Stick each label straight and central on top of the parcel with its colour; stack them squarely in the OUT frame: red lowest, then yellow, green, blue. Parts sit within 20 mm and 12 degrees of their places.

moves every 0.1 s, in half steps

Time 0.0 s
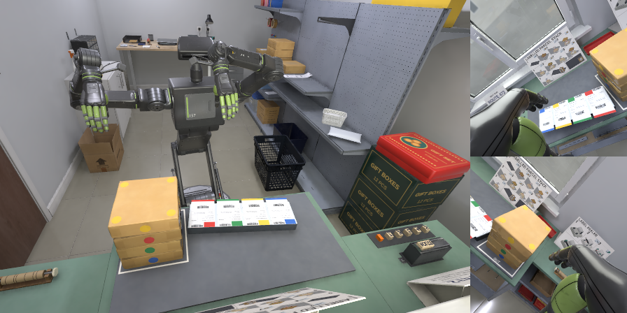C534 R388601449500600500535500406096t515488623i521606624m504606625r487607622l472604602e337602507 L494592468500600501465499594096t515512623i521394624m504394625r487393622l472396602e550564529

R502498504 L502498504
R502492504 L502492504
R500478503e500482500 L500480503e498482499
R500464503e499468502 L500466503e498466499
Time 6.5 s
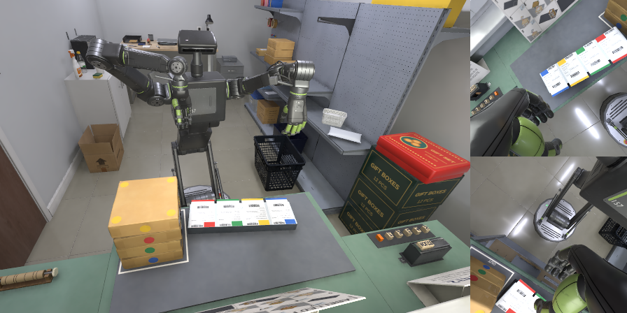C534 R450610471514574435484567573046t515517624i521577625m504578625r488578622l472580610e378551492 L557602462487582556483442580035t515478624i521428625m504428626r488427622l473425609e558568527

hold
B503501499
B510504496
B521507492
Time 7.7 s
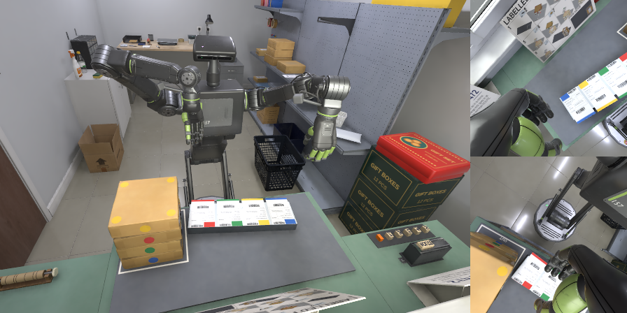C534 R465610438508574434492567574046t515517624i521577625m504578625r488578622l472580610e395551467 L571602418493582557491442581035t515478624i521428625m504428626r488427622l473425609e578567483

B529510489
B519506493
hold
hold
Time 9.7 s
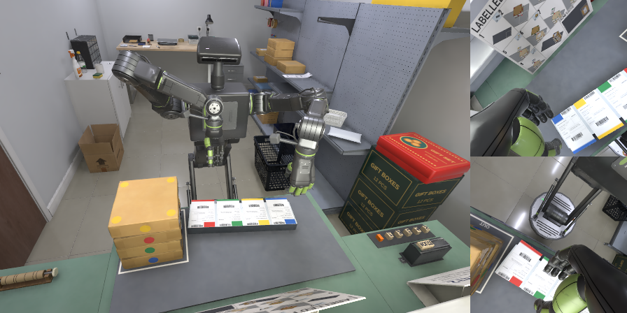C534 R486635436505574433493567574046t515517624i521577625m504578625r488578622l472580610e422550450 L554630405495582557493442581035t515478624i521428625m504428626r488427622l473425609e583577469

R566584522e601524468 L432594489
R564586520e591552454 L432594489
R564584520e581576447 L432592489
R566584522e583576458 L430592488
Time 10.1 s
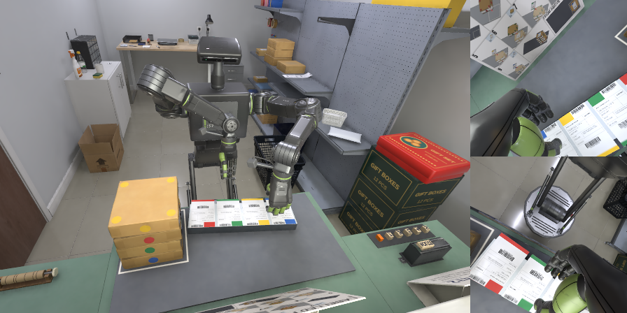C534 R500653440505574433493567574046t515517624i521577625m504578625r488578622l472580610e442560441 L539650403495582557493442581035t515478624i521428625m504428626r488427622l473425609e576586462

R564580520501498498500e578576469 L430590488
R559576520e570580476 L435584491
R547562516e551576480 L447568492
R535544513e533562484 L459548496
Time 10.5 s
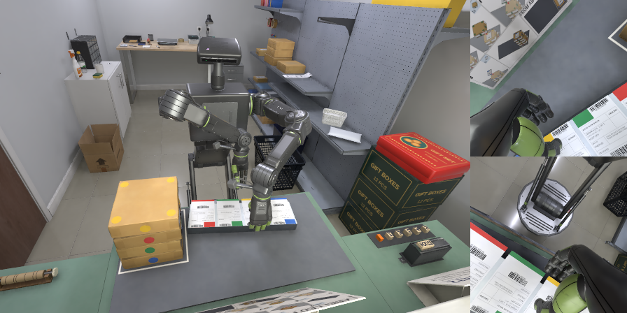C534 R513670443506574433493567574046t515517624i521577625m504578625r488578622l472580610e458576436 L526668400495582557493442581035t515478624i521428625m504428626r488427622l473425609e567595456

R519522508e519540491 L477524498
R505506503500500500500
L499498502
hold
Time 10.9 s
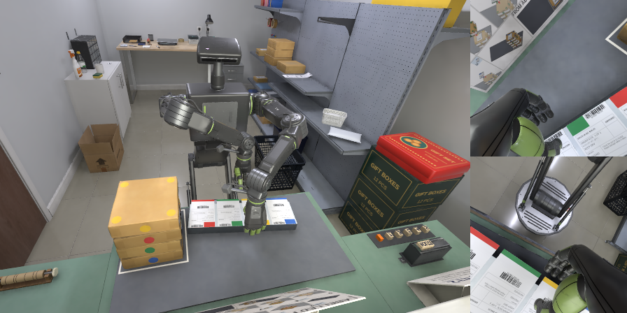C534 R515673444506574433493567574046t515517624i521577625m504578625r488578622l472580610e460581435 L523672400495582557493443582035t515478624i521428625m504428626r488427622l473425609e565597455

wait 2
R497498500
hold
R497498500
hold
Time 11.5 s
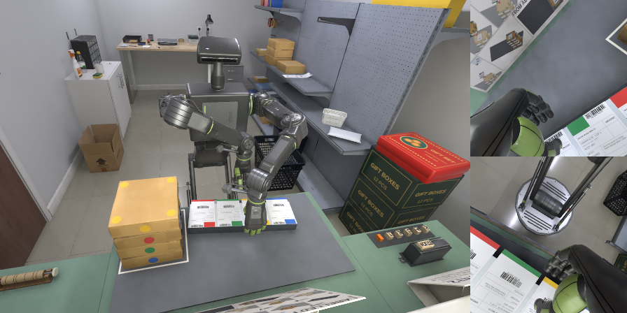C534 R515673444506574433493567574046t515517624i521577625m504578625r488578622l472580610e460581435 L523672400495582557493443582035t515478624i521428625m504428626r488427622l473425609e565597455

hold
hold
R496520499e497526490 L499520502
R495542497e494556481 L498544503
R496556492e487576476 L498558506
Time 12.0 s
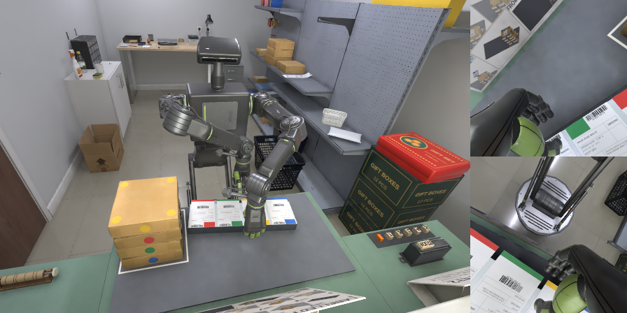C534 R515679443506574433493567574046t515517624i521577625m504578625r488578622l472580610e459586433 L523678400495582557493443582035t515478624i521428625m504428626r488427622l473425609e564600454

R495556489e493572483 L497556508
R496542485 L497542515
R499522480 L497522522498498499500
R500508476 L497508529
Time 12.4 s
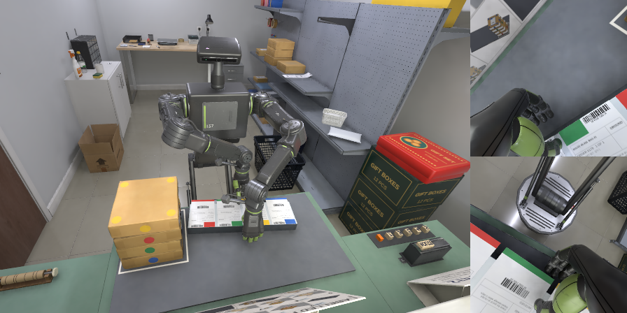C534 R514687440506574433493567574046t515517624i521577625m504578625r488578622l472580610e458597430 L523686402495582557492443582035t515478624i521428625m504428626r488427622l473425609e565604454

R501500474 L495500531500500500500
R502498472 L497498532
R502498472 L497498529
R502498472 L497498529e511486505
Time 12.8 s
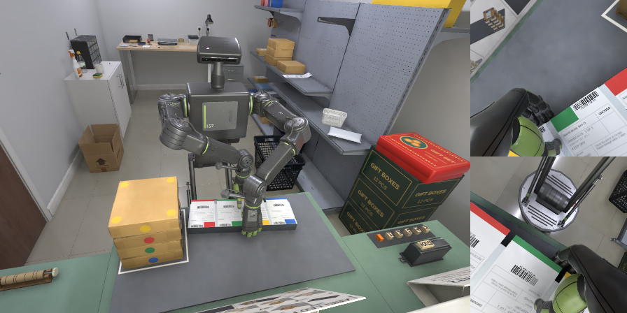C534 R515687433506574433493567574046t515517624i521577625m504578625r488578622l472580610e456597430 L522686409494582557492443582035t515478624i521428625m504428626r488427622l473425609e569602456

R502498477 L498498528
R501498481 L497500522
R500498483m500497501 L497502518m500505499
R502492487i500496500m500495501 L498498516i500506500m500507499
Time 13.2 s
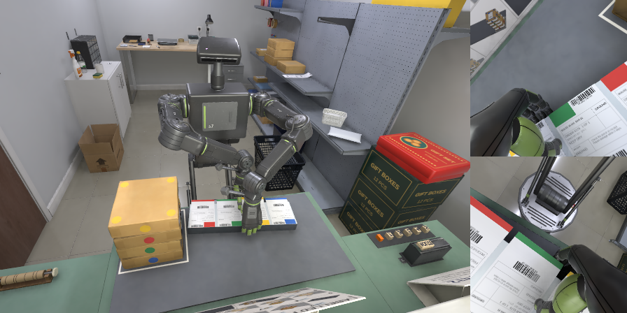C534 R515687432506576435492565576049t515517624i521581625m504582625r488579622l472580610e455598429 L522685411495583555492444583041t515478624i521422626m504422626r487424622l473425609e570599456

R504486491494500498500 L503490520i500507499m500509498r500504499
R514488500494496498500i500494500m499492500 L516490529504494501500i500509499m500510498
R528490512494492498500i500492500m499490500r500498499 L532492537504490498500i499512498m500513497r500506499
R540490526496490499500i499490500m499488499r500497499e529510508 L547496548504488498500i499514498m500515496r500508499
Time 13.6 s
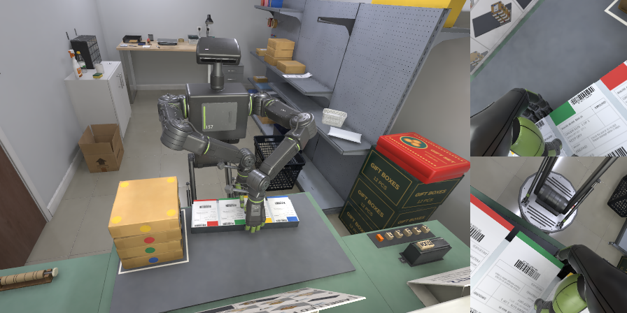C534 R517686433509576435490565575052t515517624i521583626m504584627r487580622l472580610e457597430 L525684413493583556490444582043t515479624i522421626m504420627r487423622l473425609e575597459

R545492529496490499500i499489500m500487499e533526509 L552496554503486500500i499515498m500516496
R543494525496490499500i499488499m500486497r500497500e529532508 L549496552503486500500i499515498m500517496r500508498
R538494519495490497500i500488499m500485497r500497500e518536505 L539496545504488501500i499515498m500517496r501508498
R524500507495494497500i500487498m500484496r500496500e510536502 L523504533i500515497m500517495
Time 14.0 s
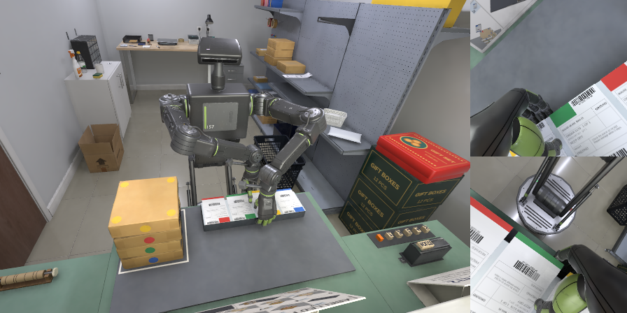C534 R527686442514576437482565574050t515517624i521581626m504582626r487578621l472580610e463604432 L537685421487583554482444581040t515479624i521424626m504423626r487427621l473425609e585595465

R513506495495498497500i500487498m500484496e503528502 L508510523506496499500i500515497m500518495
R506506487i500488498m500484496e502514501 L499510519i500515497r500506499
R505502486i499489499m500485497e500506500 Li499515497m500518494
Rr500500501e500502500 Li499515497m500518494
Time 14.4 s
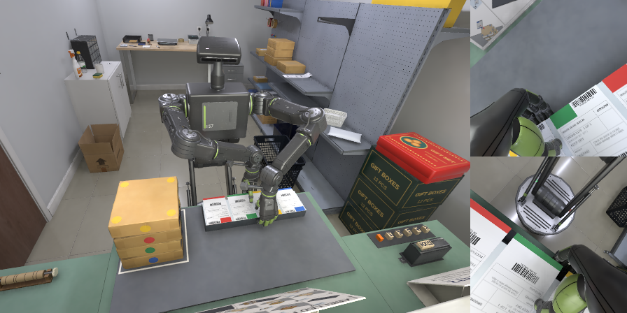C534 R527687443515576437482565574044t515517624i521575625m504577624r487575621l472580610e464608432 L537686421487583554481445581037t515479624i521427625m504426625r487430621l473425609e586595466

Rm500487498r500502500 Lr500503500
R504496483i500493499r500502500 L496502519
R500498497e494514498 L497502505m500518494r500502500
R492498511r500501500e490530498 L500502490
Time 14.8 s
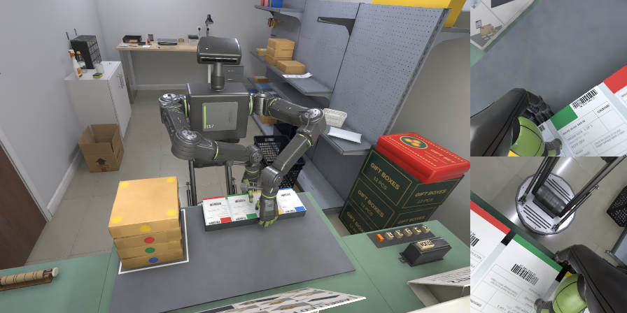C534 R527687444515576436482565573042t515517624i521573625m504574625r487577621l472580610e464609432 L538686420487583555481444580033t515478624i521431625m504430625r487431621l473425609e586596465

R487496525i499495500e487538498 L500500476r501500500
R483494535e488536499 L500496468i500507498m501510496r500497500
R482486536i500506501m500505501e490532500 L499494463500500500500i500495501m500497501r500496501
R485472528i501507500m500510502e488526499 L501490464i500489503m500488505
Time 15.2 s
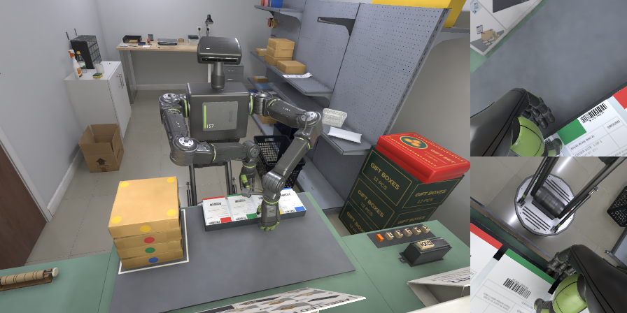C534 R524685450516574435483567572039t515517624i521573625m504569624r487578621l472580610e461616432 L538686413487582556481443580025t515478624i521437624m504440621r488428622l473425609e582598463

R482450512497492500500i501506500m500510502e485514497 L498470474i500489502m500487505
R472432495493484503500i500503500m500506501e471494489 L495452487500498500500m500491503
R454416478490472503500e451460480 L480440493504486505500
R438410466486462502500 L465442497508472510500m500498500
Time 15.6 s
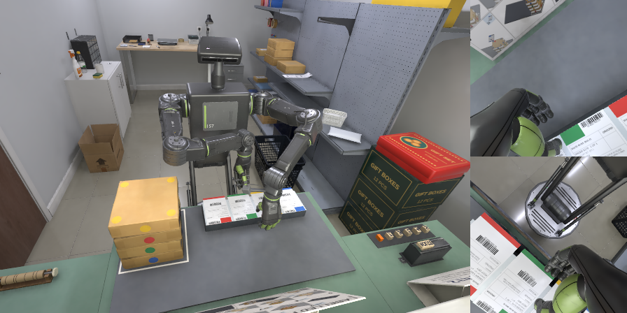C534 R518670447525571434472570565045t515517624i521577625m504577625r487578621l472580610e455614429 L536676410480580556477440577035t515478624i521428625m504428625r488427622l473425609e580595462

R426412460483458503500 L454444499511464512500
R423414456483456503500 L450442499511460515500
R420418454486456500500 L448442498510458517500
R417420451484456498500 L447442499510456517500
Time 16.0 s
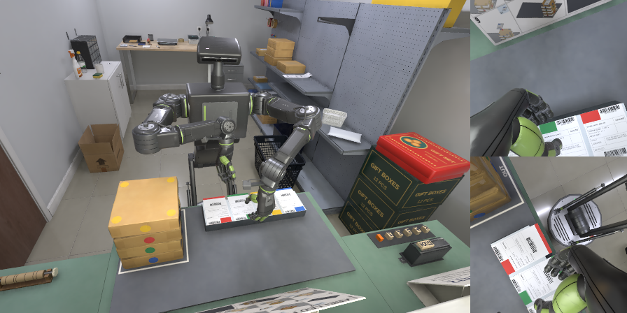C534 R502652438546564439453576545045t515517624i521577625m504577625r487578621l472580610e433601426 L524664409455572552463432563036t515479624i521428625m504428625r488427622l473425609e579592462

R416422449483456496500 L446440501509456519500
R415426447485456494500 L446442501509458519500
R413430446486456492500 L447442502506458519500e500474507
R410432444484456491500 L446442501506458519500
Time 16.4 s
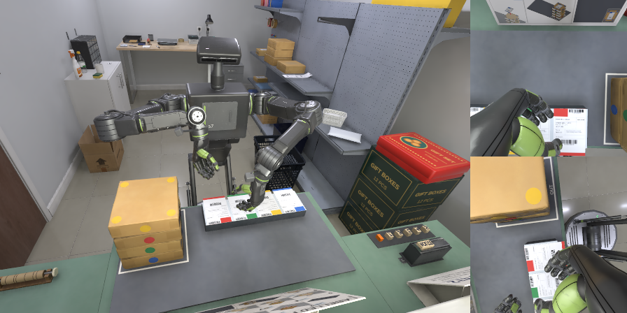C534 R484637427567555451447582520045t515517624i521577625m504577625r487578621l472580610e400596434 L512652408431562538455423546036t515479624i521428625m504428625r488427622l473425609e579587463

R408436440485456490500 L447442502505458521500
R408440440488456489500 L447444502503458520500
R407446437488456489500 L448444505502458521500
R406452436489456488500 L448444505502458521500
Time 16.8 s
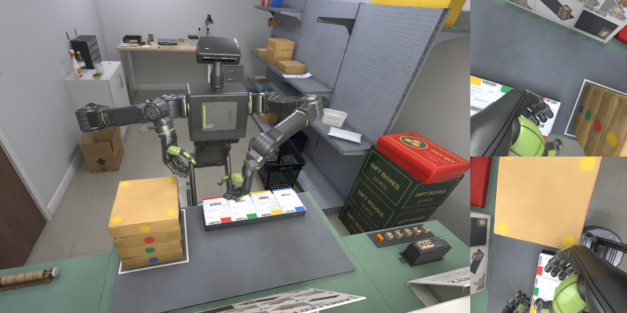C534 R467626416583547469450587499045t515517624i521577625m504577625r487578621l472580610e373600455 L501641408416552518455416531036t515479624i521428625m504428625r488427622l473425609e579581465

R404458435490454486500 L448444505502456521500
R402466434492454487500e468506549 L446444504501458520500
R402478434493456485500 L446446504498458520500
R407488437495458487500 L449448503496460519500e475446514
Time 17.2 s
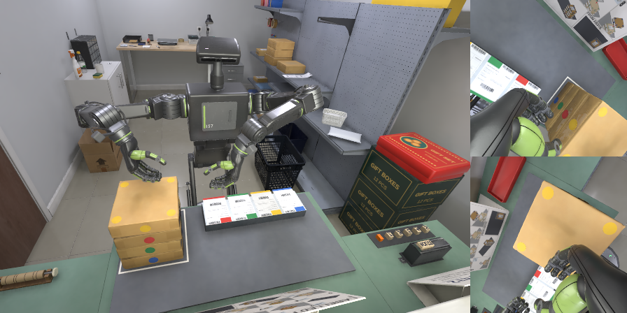C534 R444619402594534500466592480045t515517624i521577625m504577625r487578621l472580610e366602466 L487627407408537486461409516036t515479624i521428625m504428625r488427622l473425609e578573467

R424498449497466490500 L459456506497468515500e471448514
R448504463497474493500 L471468504499476512500
R475504483498486496500 L488482504
R495500497 L498492503499496502500
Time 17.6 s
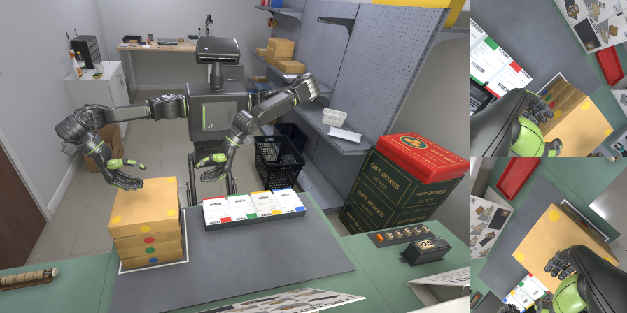C534 R433619395594529515475593474045t515517624i521577625m504577625r487578621l472580610e367604463 L481622406409531473465407512036t515479624i521428625m504428625r488427622l473425609e573565470

hold
hold
hold
hold
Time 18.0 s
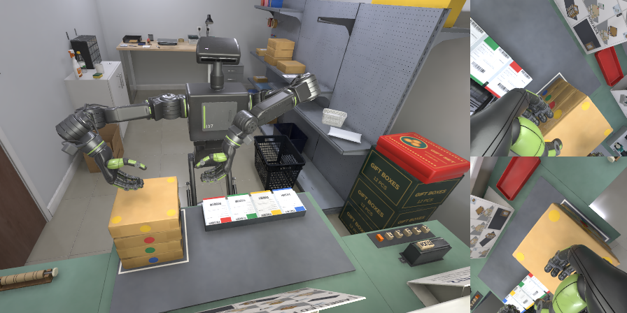C534 R434619396594530515475593474045t515517624i521577625m504577625r487578621l472580610e367604463 L481622406409531472465407512036t515479624i521428625m504428625r488427622l473425609e573564470

hold
R503496502
R505496503
hold
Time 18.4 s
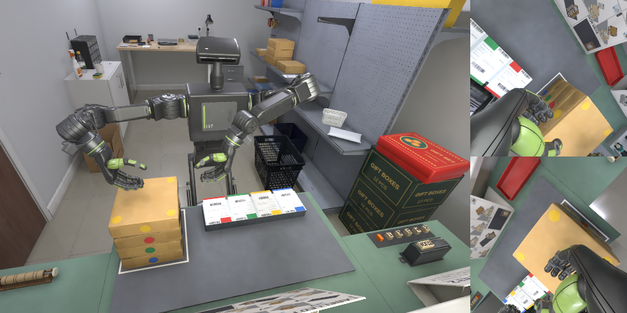C534 R434619396594530515475593474045t515517624i521577625m504577625r487578621l472580610e367603463 L481622406409531472465407512036t515479624i521428625m504428625r488427622l473425609e573565470

hold
hold
B500497500
B499486501
B499473501
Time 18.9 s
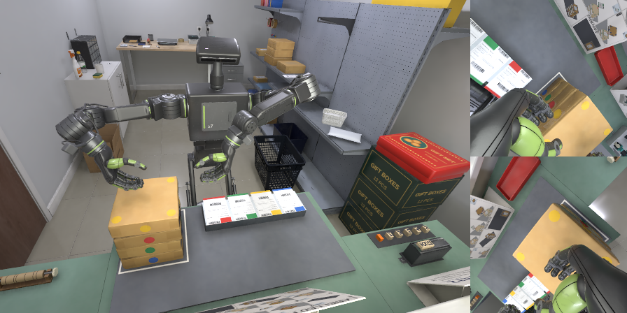C534 R433619395594530515474593474045t515517624i521577625m504577625r487578621l472580610e365604462 L480621406409530472466407512036t515479624i521428625m504428625r488427622l473425609e571564470

B498462502
B498457502
B498458502
B498466501
